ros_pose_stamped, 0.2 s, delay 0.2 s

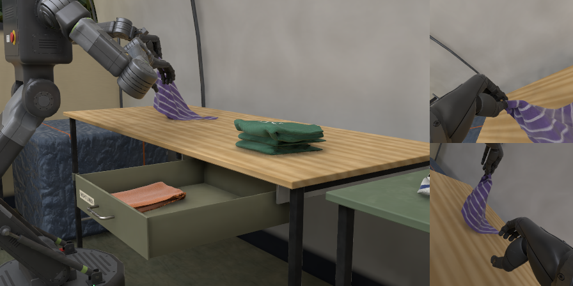R 439 -53 946, 36 20 -91, 80 44 41, 50, tips 15 14 124, 21 79 125, 4 80 125, -13 80 121, -28 82 109. L 562 209 1054, 46 16 -87, -83 -26 -49, 0, tips 15 -40 124, 22 -52 126, 4 -44 124, -13 -47 122, -28 -49 109. Base. Camera -439 -1795 1062, 54 83 -18, 84 -55 0
right_pose: {position: {x: 0.4392, y: -0.0527, z: 0.9457}, orientation: {x: 0.498, y: 0.842, z: 0.180, w: 0.106}}
right_gripper: {position: 0.0501}
right_thumb: {thumb_x: 0.0152, thumb_y: 0.0142, thumb_z: 0.1242}
right_index: {index_x: 0.0210, index_y: 0.0791, index_z: 0.1253}
right_middle: {middle_x: 0.0040, middle_y: 0.0795, middle_z: 0.1252}
right_ring: {ring_x: -0.0128, ring_y: 0.0801, ring_z: 0.1213}
right_little: {little_x: -0.0279, little_y: 0.0818, little_z: 0.1094}
left_pose: {position: {x: 0.5622, y: 0.2091, z: 1.0539}, orientation: {x: -0.780, y: 0.572, z: -0.145, w: 0.208}}
left_gripper: {position: 0.0000}
left_thumb: {thumb_x: 0.0153, thumb_y: -0.0405, thumb_z: 0.1245}
left_index: {index_x: 0.0222, index_y: -0.0524, index_z: 0.1263}
left_middle: {middle_x: 0.0040, middle_y: -0.0439, middle_z: 0.1237}
left_ring: {ring_x: -0.0126, ring_y: -0.0469, ring_z: 0.1217}
left_little: {little_x: -0.0277, little_y: -0.0489, little_z: 0.1093}
base: {forward: 0.0000, left: 0.0000, turn_left: 0.000}

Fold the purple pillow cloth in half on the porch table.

right_pose: {position: {x: 0.4393, y: -0.0493, z: 0.9542}, orientation: {x: 0.481, y: 0.843, z: 0.211, w: 0.118}}
right_gripper: {position: 0.0499}
right_index: {index_x: 0.0210, index_y: 0.0793, index_z: 0.1253}
right_middle: {middle_x: 0.0040, middle_y: 0.0789, middle_z: 0.1251}
right_ring: {ring_x: -0.0128, ring_y: 0.0802, ring_z: 0.1214}
right_little: {little_x: -0.0278, little_y: 0.0820, little_z: 0.1094}
left_pose: {position: {x: 0.5804, y: 0.1864, z: 1.0981}, orientation: {x: -0.794, y: 0.533, z: -0.161, w: 0.244}}
left_thumb: {thumb_x: 0.0217, thumb_y: -0.0826, thumb_z: 0.0978}
left_index: {index_x: 0.0179, index_y: -0.0242, index_z: 0.1119}
left_middle: {middle_x: 0.0056, middle_y: -0.0347, middle_z: 0.1179}
left_ring: {ring_x: -0.0126, ring_y: -0.0472, ring_z: 0.1217}
left_little: {little_x: -0.0277, little_y: -0.0491, little_z: 0.1093}
